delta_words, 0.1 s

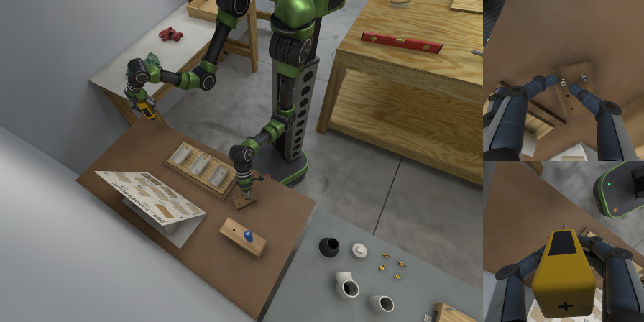R -565 814 805, 1 100 1, 99 -1 11, 35, tips 0 -26 144, 12 26 146, -12 27 146. L -86 1016 431, 0 100 0, 8 0 -100, 52, tips 0 16 146, 12 -16 147, -12 -90 139. Base. Camera 1907, -10 86 51, 99 11 0

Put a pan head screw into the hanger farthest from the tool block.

R up 1 close 15t500532487i500471489m500472490 L right 0 close 4t500496500i500503500m500500501 B500500500
